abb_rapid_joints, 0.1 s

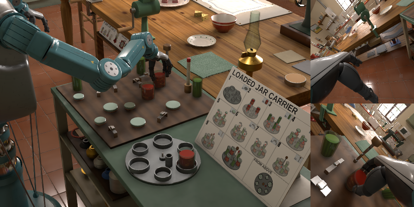R joints 55 27 -42 71 30 -64 29, 650 -246 61, 0 0 -100, 100 -1 0, 48, tips 15 17 124, 22 81 125, 4 79 124. L joints 15 15 11 132 11 -105 11, 435 333 137, 0 0 -100, -97 -23 0, 96, tips 15 12 123, 21 -106 124, 4 -106 125. Torso joints 298. Base. Camera -605 -1576 1036, 58 63 -52, 73 -68 -1
T_ROB_R: MoveAbsJ [54.6,27.2,-42.4,71.4,30.1,-63.8,28.6], vmax, fine, tool0;
T_ROB_R: g_MoveTo 48.3;
T_ROB_R: Set_thumb [15.4,16.6,124.4];
T_ROB_R: Set_index [21.7,80.5,125.2];
T_ROB_R: Set_middle [4.0,79.3,124.4];
T_ROB_L: MoveAbsJ [15.1,15.1,11.4,132.3,11.1,-104.8,10.7], vmax, fine, tool0;
T_ROB_L: g_MoveTo 96.0;
T_ROB_L: Set_thumb [15.2,12.0,123.1];
T_ROB_L: Set_index [21.2,-105.7,124.2];
T_ROB_L: Set_middle [4.1,-106.2,125.3];
Set_torso [297.6];
Set_base [0.0,0.0,0.0];

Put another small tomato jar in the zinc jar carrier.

T_ROB_R: MoveAbsJ [55.6,27.9,-41.9,73.7,30.7,-66.5,28.7], vmax, fine, tool0;
T_ROB_R: g_MoveTo 33.5;
T_ROB_R: Set_thumb [19.3,58.6,109.3];
T_ROB_R: Set_index [20.5,49.7,117.2];
T_ROB_R: Set_middle [4.7,61.5,120.3];
T_ROB_L: MoveAbsJ [15.1,15.1,11.5,132.4,11.2,-104.8,10.7], vmax, fine, tool0;
